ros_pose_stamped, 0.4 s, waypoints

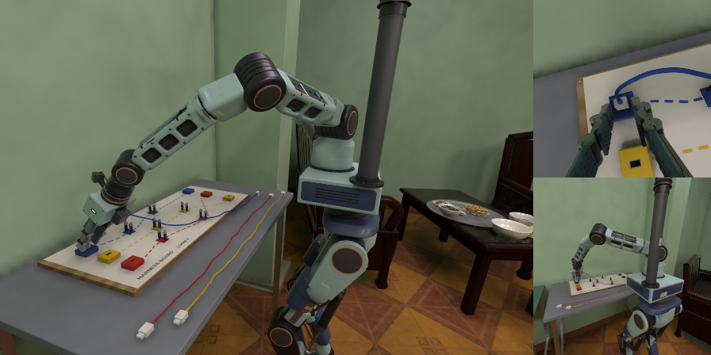R 607 424 59, 59 2 -80, 3 -100 0, 28. Base. Camera -54 883 456, 31 -90 -29, -94 -34 4
pose: {position: {x: 0.6068, y: 0.4236, z: 0.0588}, orientation: {x: -0.950, y: -0.016, z: -0.313, w: 0.005}}
gripper: {position: 0.0280}
base: {forward: 0.0000, left: 0.0000, turn_left: 0.000}

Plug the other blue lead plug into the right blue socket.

pose: {position: {x: 0.5691, y: 0.4094, z: 0.1210}, orientation: {x: -0.956, y: -0.044, z: -0.288, w: -0.013}}
base: {forward: -0.0001, left: 0.0001, turn_left: 0.000}
